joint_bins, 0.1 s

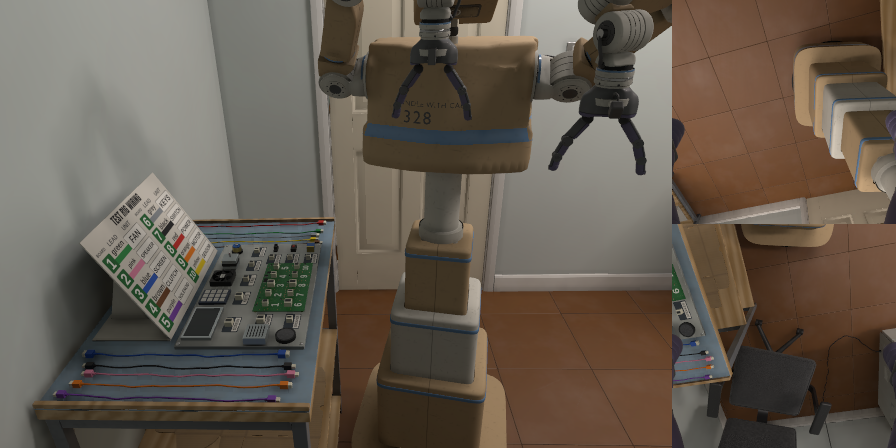R joints 148 -10 -99 79 -84 59 87, 284 -10 488, 0 0 -100, 0 100 0, 126, tips 0 -74 146, 0 74 147. L joints 143 35 -122 104 -84 41 -121, 360 305 416, 0 0 -100, 0 -100 0, 126, tips 0 75 146, 0 -74 147. Torso joints 659. Base. Camera 1364 97 772, -86 -26 -45, -27 96 -5

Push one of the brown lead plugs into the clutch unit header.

127 130 130 131 128 126 130 255 128 132 128 128 124 128 128 128 128 128 128 128 128 255 128 128 128 128 128 128 128 128 128 128
